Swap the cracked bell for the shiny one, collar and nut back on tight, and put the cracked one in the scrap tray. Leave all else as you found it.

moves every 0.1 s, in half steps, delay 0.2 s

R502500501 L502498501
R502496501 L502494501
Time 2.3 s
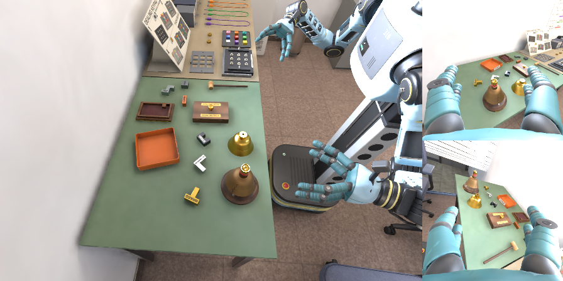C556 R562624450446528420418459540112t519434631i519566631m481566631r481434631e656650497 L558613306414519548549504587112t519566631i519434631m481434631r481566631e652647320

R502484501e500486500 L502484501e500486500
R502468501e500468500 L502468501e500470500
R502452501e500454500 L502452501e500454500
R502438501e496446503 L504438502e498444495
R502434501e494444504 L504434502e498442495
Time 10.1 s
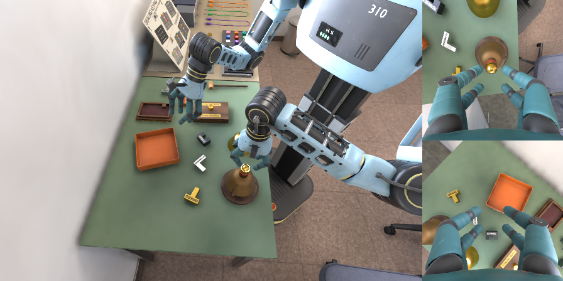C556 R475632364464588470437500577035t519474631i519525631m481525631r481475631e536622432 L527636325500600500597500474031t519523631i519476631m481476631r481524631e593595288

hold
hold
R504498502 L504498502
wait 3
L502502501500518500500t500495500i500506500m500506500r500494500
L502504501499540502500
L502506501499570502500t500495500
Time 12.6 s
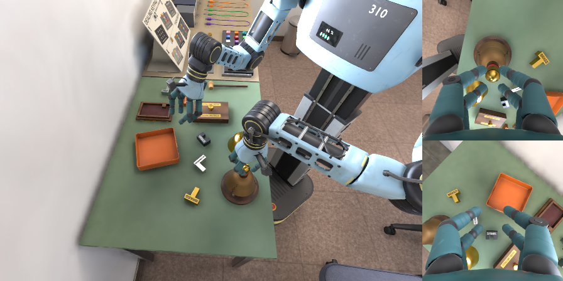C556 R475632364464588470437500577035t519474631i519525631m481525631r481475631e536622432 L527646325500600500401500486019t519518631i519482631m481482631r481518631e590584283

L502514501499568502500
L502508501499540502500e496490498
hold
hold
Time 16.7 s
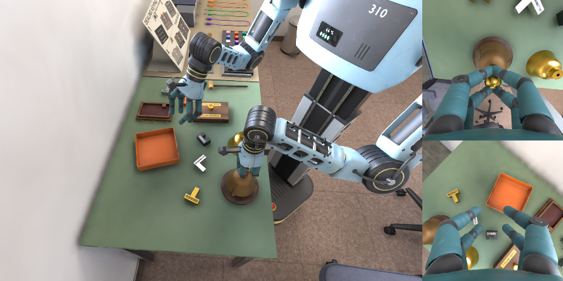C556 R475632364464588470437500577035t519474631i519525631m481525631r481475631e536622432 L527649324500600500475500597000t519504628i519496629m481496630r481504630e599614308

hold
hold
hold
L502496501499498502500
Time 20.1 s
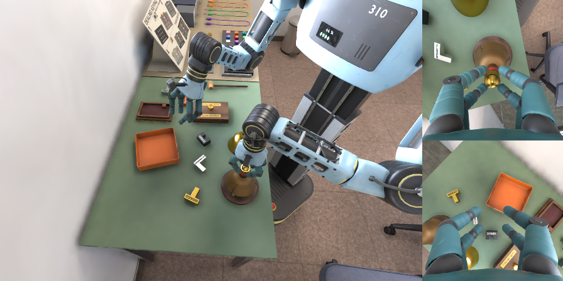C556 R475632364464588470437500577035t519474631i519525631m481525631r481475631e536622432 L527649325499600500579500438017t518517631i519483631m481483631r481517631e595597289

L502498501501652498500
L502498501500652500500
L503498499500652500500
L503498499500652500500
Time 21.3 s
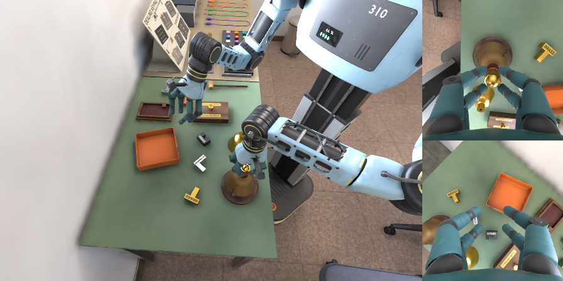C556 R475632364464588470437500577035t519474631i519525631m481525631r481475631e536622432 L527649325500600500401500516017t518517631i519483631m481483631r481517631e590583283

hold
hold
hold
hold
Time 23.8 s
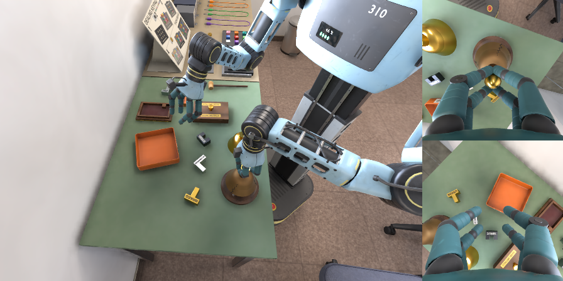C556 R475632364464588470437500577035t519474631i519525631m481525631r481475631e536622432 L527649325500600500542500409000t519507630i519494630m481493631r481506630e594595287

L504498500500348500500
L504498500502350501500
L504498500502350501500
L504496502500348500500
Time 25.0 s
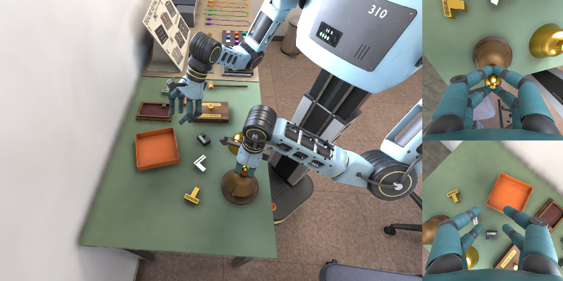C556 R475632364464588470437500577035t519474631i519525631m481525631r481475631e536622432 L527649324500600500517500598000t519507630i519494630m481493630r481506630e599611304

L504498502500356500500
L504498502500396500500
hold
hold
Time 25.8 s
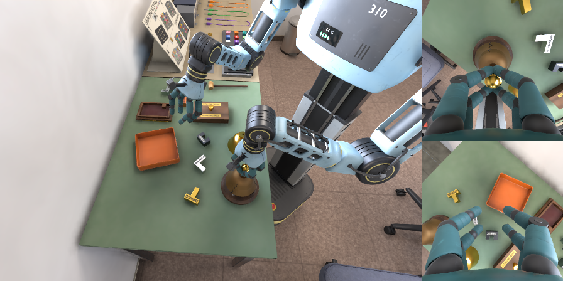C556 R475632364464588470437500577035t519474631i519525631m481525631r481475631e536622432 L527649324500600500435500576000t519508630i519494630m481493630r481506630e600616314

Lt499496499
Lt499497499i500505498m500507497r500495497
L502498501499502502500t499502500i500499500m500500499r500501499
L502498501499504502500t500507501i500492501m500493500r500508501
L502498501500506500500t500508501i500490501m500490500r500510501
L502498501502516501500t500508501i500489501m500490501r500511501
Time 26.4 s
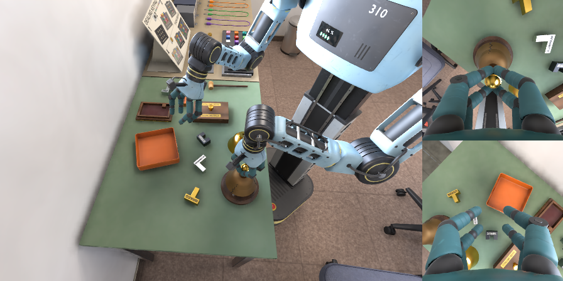C556 R475632364464588470437500577035t519474631i519525631m481525631r481475631e536622432 L527649324500600500435500576000t519509630i519493630m481492630r481507630e599616313

L502498501500532500500i500492501r500508501
L503498499500564500500t500501500i500497500m500498500r500503500
L503498499500600500500
L503498499500628500500i500501500r500499500e494472444
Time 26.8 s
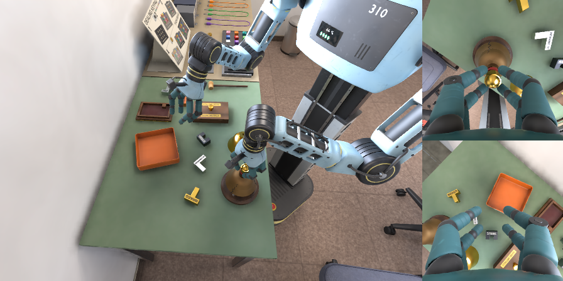C556 R475632364464588470437500577035t519474631i519525631m481525631r481475631e536622432 L527649325500600500444500583019t519517631i519482631m481483631r481518631e599615312

L502500501500642500500
L503500499500648500500
L504500500500652500500
L503498499503652499500
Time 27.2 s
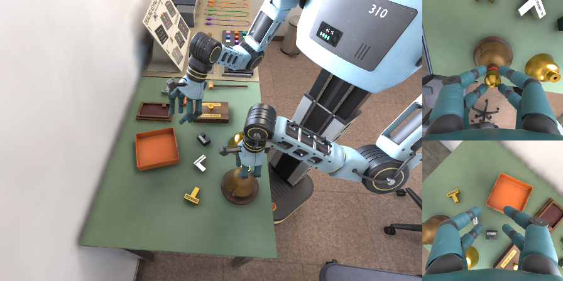C556 R475632364464588470437500577035t519474631i519525631m481525631r481475631e536622432 L527649325500600499520501598018t519517631i519483631m481483631r481517631e598611303

L502498501503652499500
L502498501501652498500
L503500499500652500500
L502498501500652500500
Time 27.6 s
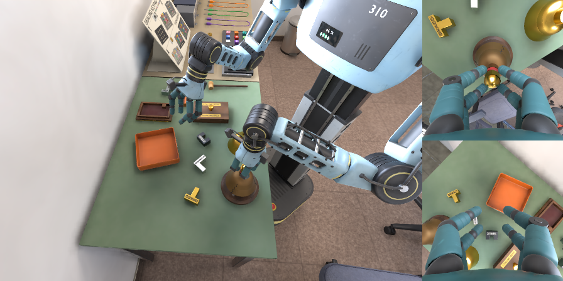C556 R475632364464588470437500577035t519474631i519525631m481525631r481475631e536622432 L527649325500600500587500549017t519517631i519483631m481483631r481517631e597605296

L503498499500652500500e488460465
L502498501501652498500
L503500499501652498500
L504500502501652498500
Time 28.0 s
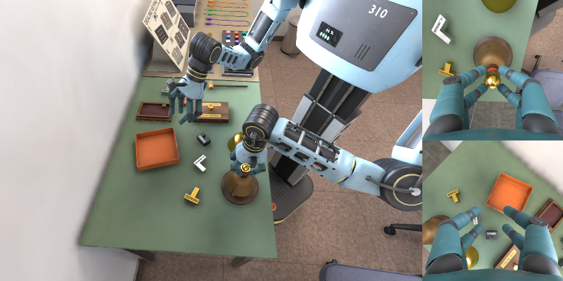C556 R475632364464588470437500577035t519474631i519525631m481525631r481475631e536622432 L527649325499600500597501477017t519517631i519483631m481483631r481517631e595599290

L504498502500652500500
L502498501500652500500
L502498501500652500500
L502498501500652500500
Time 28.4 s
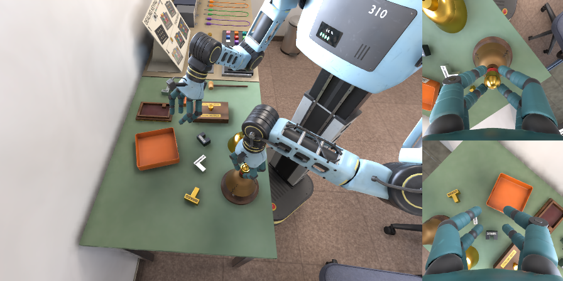C556 R475632364464588470437500577035t519474631i519525631m481525631r481475631e536622432 L527649325500600500546500411017t519517631i519483631m481483631r481517631e594594287

L502498501500652500500
L503498499500652500500
L503500499500652500500
L502500501500652500500
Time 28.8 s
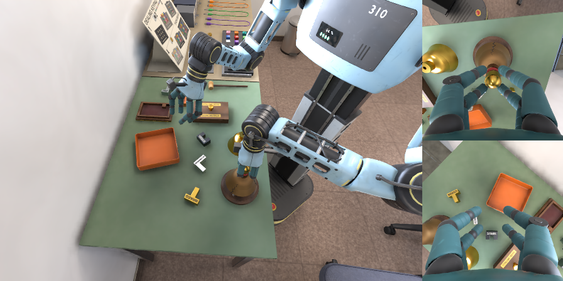C556 R475632364464588470437500577035t519474631i519525631m481525631r481475631e536622432 L527649325500600500454500411017t519517631i519483631m481483631r481517631e592589285

L502498501499654502500e487466489
L502498501499654502500
L502498501499652502500
L502498501500626500500
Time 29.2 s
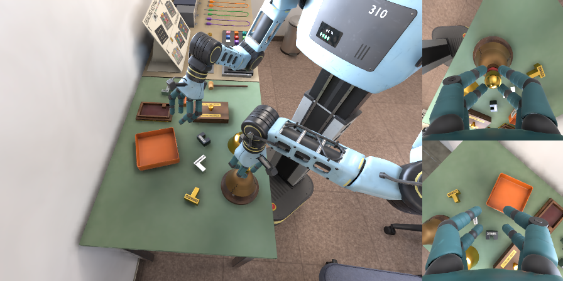C556 R475632364464588470437500577035t519474631i519525631m481525631r481475631e536622432 L527649325500600500406500466017t519517631i519483631m481483631r481517631e591584283

L502498501500582500500
hold
hold
hold
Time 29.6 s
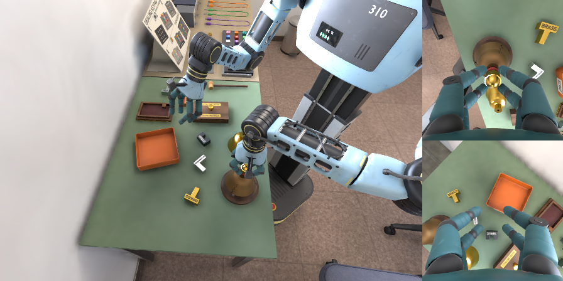C556 R475632364464588470437500577035t519474631i519525631m481525631r481475631e536622432 L527649325500600500405500531017t519517631i519483631m481483631r481517631e590581282

hold
L502500501500498500500t500496500i500505500m500504500r500495500
L502500501500496500500
L504500502500494500500t500496500i500505500r500495500
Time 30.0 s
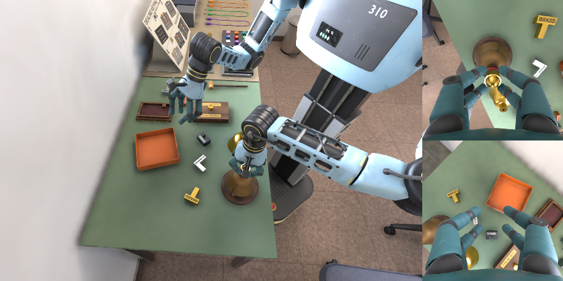C556 R475632364464588470437500577035t519474631i519525631m481525631r481475631e536622432 L527649325500600500405500533014t519515631i519485631m481485631r481515631e590581282

L504498502500494500500t500495500i500505500m500504500r500495500
L502498501500494500500i500505500m500504500r500495500
L502498501500490500500i500501500m500504500r500495500
L502500501500472500500t500501500m500504501r500495500
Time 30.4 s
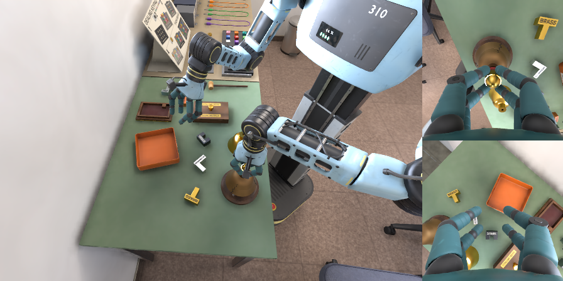C556 R475632364464588470437500577035t519474631i519525631m481525631r481475631e536622432 L527649325500600500404500529005t519511631i519489632m481489631r481510631e590582282

L502500501500448500500m500502501r500495500
L504500502500412500500t500496498i500507497m500504498r500496498
L504500500500382500500t500492497i500511495m500508495r500491495
L503498499500362500500t500491497i500512495m500509495r500491495
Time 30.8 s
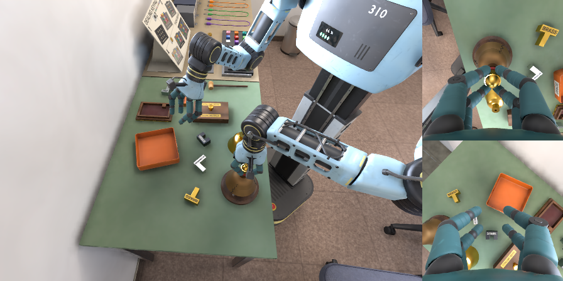C556 R475632364464588470437500577035t519474631i519525631m481525631r481475631e536622432 L527649325500600501400500497004t519510631i519491631m481491631r481506631e590583283

L503498499500354500500i500512495m500509495r500491495
L503498499500350500500t499493497i500512495m500509496r500490495
L503498499500348500500
L503498499500348500500e505522512
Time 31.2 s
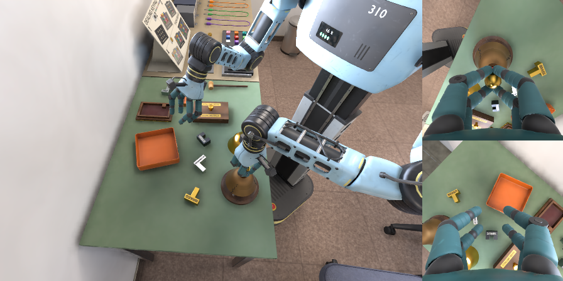C556 R475632364464588470437500577035t519474631i519525631m481525631r481475631e536622432 L527649325500600500426500433000t519507630i519492630m481493630r481506630e592587284

L503498499500348500500
L504498500500348500500
L504498500500348500500
L504496500500350500500
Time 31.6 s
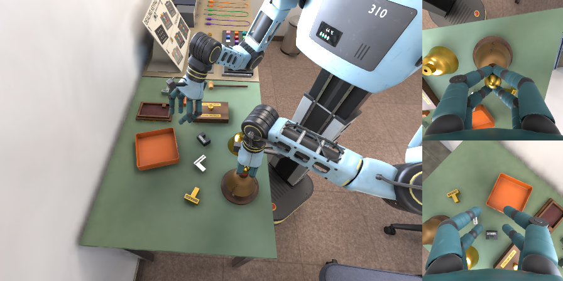C556 R475632364464588470437500577035t519474631i519525631m481525631r481475631e536622432 L527649325500600500512500401000t519507630i519492630m481493630r481505630e593591286

L504498500500350500500
L504498500500350500500
L504498500502348501500
L504498502502348501500
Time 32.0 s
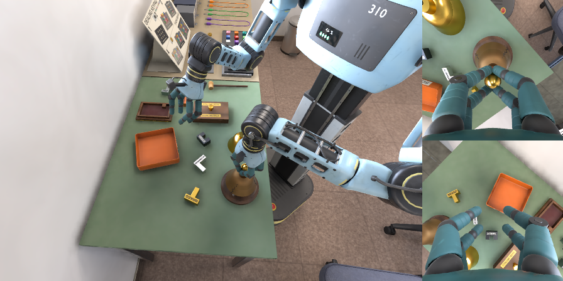C556 R475632364464588470437500577035t519474631i519525631m481525631r481475631e536622432 L526649325500600500575500434000t519507630i519492630m481493630r481505630e594597289

L504498502500348500500e508532524
L504498502500348500500
L504498502500350500500
L504496502500350500500
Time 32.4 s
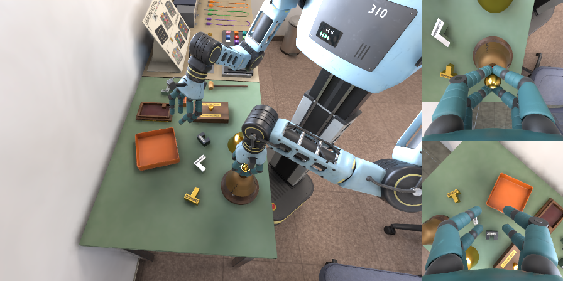C556 R475632364464588470437500577035t519474631i519525631m481525631r481475631e536622432 L527649324500600500599500513000t519507630i519492630m481493630r481505630e596602293

L504496502500350500500
L504498502500348500500
L504498502500348500500
L504498502499348502500e506530547
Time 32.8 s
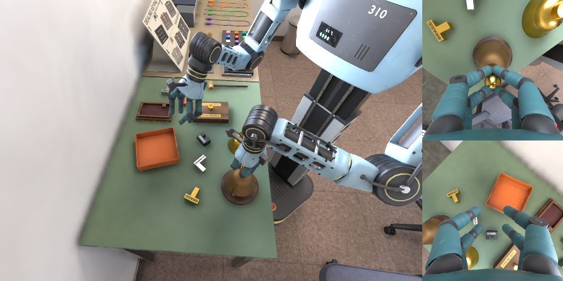C556 R475632364464588470437500577035t519474631i519525631m481525631r481475631e536622432 L527649324500600501556499583000t519507630i519492630m481493630r481505630e598608299

L504498502499348502500
L504496502498350499500
L504496502500356500500
L502498501500396500500
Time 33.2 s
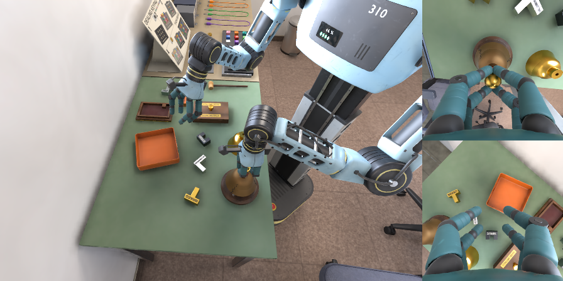C556 R475632364464588470437500577035t519474631i519525631m481525631r481475631e536622432 L527649324500600501475499597000t519507630i519492630m481493630r481505630e599613307

hold
L502498501498476499500
hold
hold
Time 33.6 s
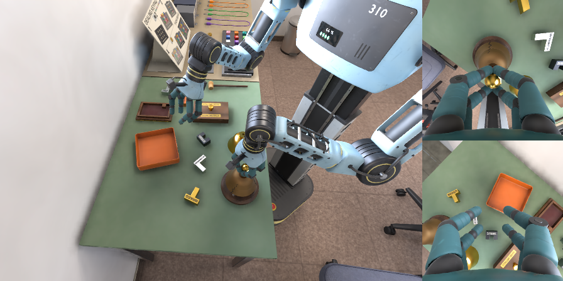C556 R475632364464588470437500577035t519474631i519525631m481525631r481475631e536622432 L527649325500600500435500576000t519507630i519493630m481493630r481505630e599616313

hold
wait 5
L502500501499502502500t500495498i500510496m500507497r500492496
L502500501499504502500t500501500i500502498m500501499r500500499
L502500501500506500500t499507501i500494500m500493501r500508501
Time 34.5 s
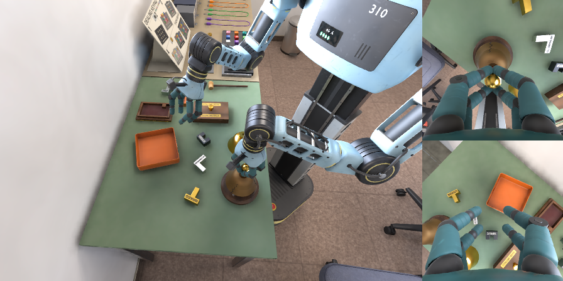C556 R475632364464588470437500577035t519474631i519525631m481525631r481475631e536622432 L527649325500600500435500576000t519507630i519493630m481493630r481505630e599616313

L502498501500510500500t499509501i500491500m500491501r500511501
L502498501500524500500t499509501i500491501m500491501r500512501
L502498501500544500500t500507501i500493501r500511501e497490474
L502500501500580500500t500502500i500497500r500504500
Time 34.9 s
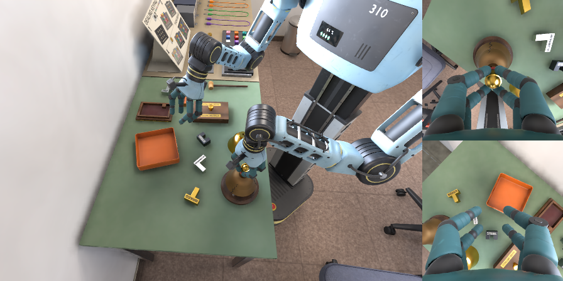C556 R475632364464588470437500577035t519474631i519525631m481525631r481475631e536622432 L527649325500600500438500578011t519514631i519487630m481487631r481512631e599616312

L503500499500614500500t500499500i500499500m500499500r500500501
L503500499500638500500i500501500r500498500
L503498499500648500500
L503498499501650498500
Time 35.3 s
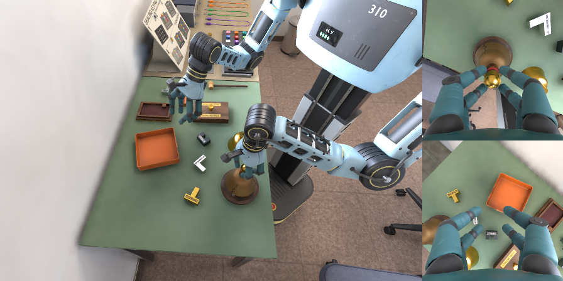C556 R475632364464588470437500577035t519474631i519525631m481525631r481475631e536622432 L527649325500600499489501599018t519517631i519483631m481483631r481518631e599612306

L502498501503652499500
L502498501503652499500e491460451
L503498499502652501500
L503498499500652500500
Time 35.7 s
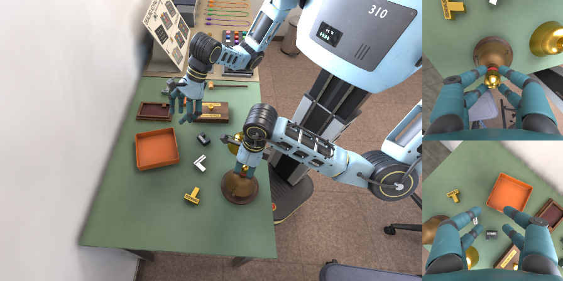C556 R475632364464588470437500577035t519474631i519525631m481525631r481475631e536622432 L527649325500600500559501581017t519517631i519483631m481483631r481517631e597607298

L504500500500652500500
L504500502501652498500
L502498501501652498500
L502498501500652500500
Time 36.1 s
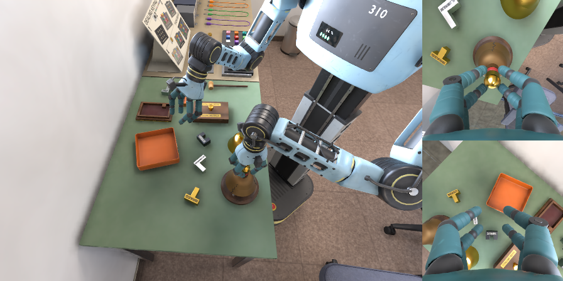C556 R475632364464588470437500577035t519474631i519525631m481525631r481475631e536622432 L527649325499600500600501508017t519517631i519483631m481483631r481517631e596601292

L502498501500652500500
L502498501500652500500
L503498499500652500500
L503498499500652500500
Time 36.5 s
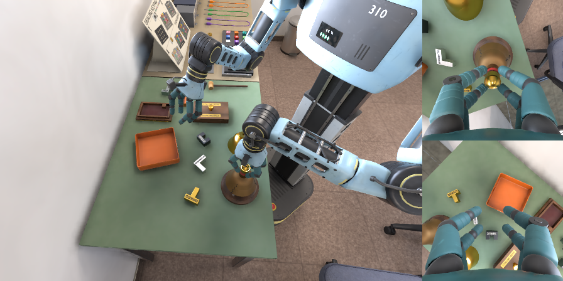C556 R475632364464588470437500577035t519474631i519525631m481525631r481475631e536622432 L527649325499600500572500430017t519517631i519483631m481483631r481517631e594596288

L502498501500652500500
L502500501498652499500
L502500501498652499500e487464487
L502498501500652500500
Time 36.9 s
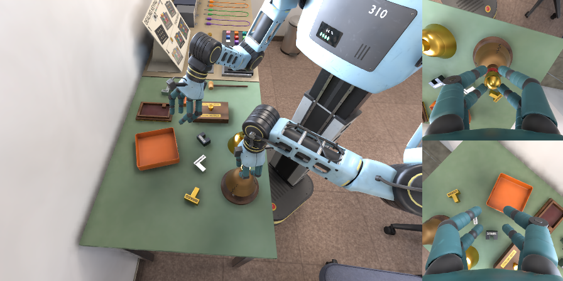C556 R475632364464588470437500577035t519474631i519525631m481525631r481475631e536622432 L527649325499600500495500400017t519517631i519483631m481483631r481517631e593591285

L502498501500652500500
L502498501500652500500
L502500501500652500500
L502498501500652500500
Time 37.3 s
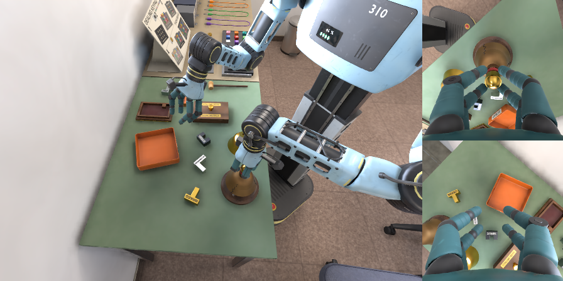C556 R475632364464588470437500577035t519474631i519525631m481525631r481475631e536622432 L527649325500600500415500447017t519517631i519483631m481483631r481517631e591585283

L502498501499646502500
L502498501499606502500
L503498499500560500500
hold
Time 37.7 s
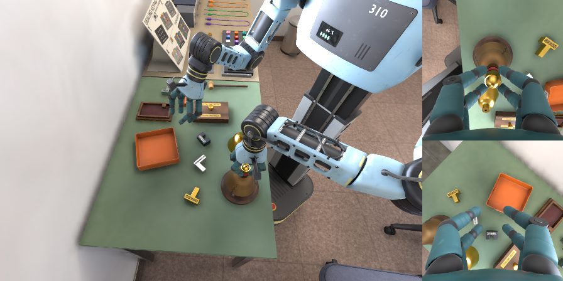C556 R475632364464588470437500577035t519474631i519525631m481525631r481475631e536622432 L527649325500600500403500523017t519517631i519483631m481483631r481517631e590582282

hold
hold
hold
L502498501499498502500t500495500i500505500m500504500r500495500
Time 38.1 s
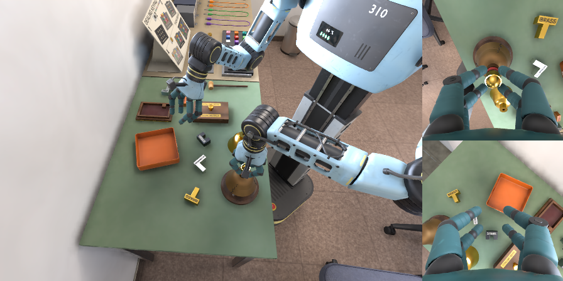C556 R475632364464588470437500577035t519474631i519525631m481525631r481475631e536622432 L527649324500600500406500533017t519517631i519483631m481483631r481517631e590581282

L501498503499496502500
L501498503500494500500t500495500i500505500m500504500r500495500
L501498503500494500500t500495500i500505500m500504500r500495500
L502498501500494500500t500494500i500505500m500504500r500495500
L502500501500490500500t500494500i500501500m500504500r500495500
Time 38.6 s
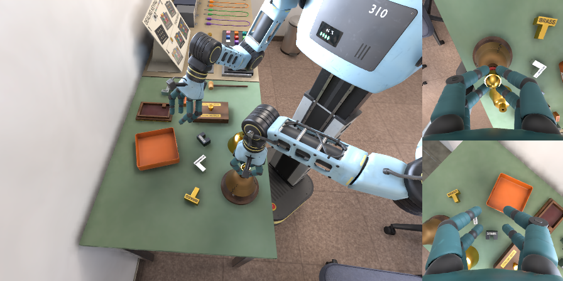C556 R475632364464588470437500577035t519474631i519525631m481525631r481475631e536622432 L527649325500600500405500530007t519512631i519488631m481487631r481512631e589581282

L502500501500472500500t500494500i500499500m500504501r500494500
L502500501500448500500t500495499m500505500r500500499
L504500502500412500500m500505500
L504500500500382500500t500495498i500505498m500504498r500495498
